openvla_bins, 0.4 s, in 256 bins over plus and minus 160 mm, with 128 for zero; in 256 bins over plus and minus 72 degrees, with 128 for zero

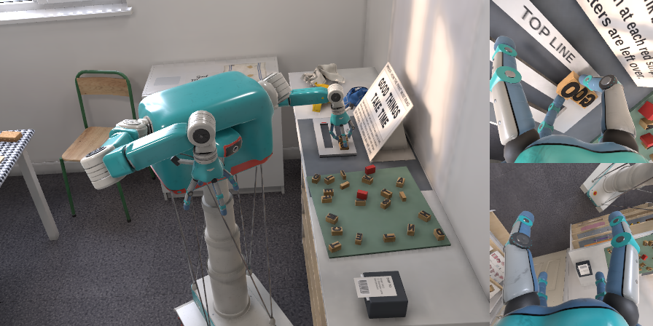R -89 89 1348, 7 81 59, 88 -33 35, 126, tips 0 -73 123, 72 0 123, 0 72 123, -72 0 123. L 436 -118 2243, 25 82 52, 97 -20 -16, 35, tips 0 24 123, 90 0 113, 0 -24 123, -90 0 114. Base. Camera 1288, -8 -81 -58

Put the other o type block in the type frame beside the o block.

128 128 128 128 128 128 255 128 128 128 128 128 128 128 128 128 128 128 128 125 132 132 128 128 128 40 128 128 128 128 128 128 128 128 128 128 128 128 128 128 128
